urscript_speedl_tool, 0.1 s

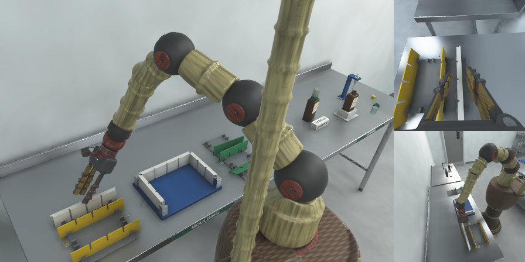R -348 950 877, -46 82 -35, -61 0 79, 40. Base. Camera 1052, 4 59 81, 100 -6 0

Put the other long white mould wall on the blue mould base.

speedl(in_tool([-0.032, -0.001, 0.047, 0.01, -0.03, 0.06]), a=5)
rq_move(178)
set_base([0.000, 0.000, 0.00])
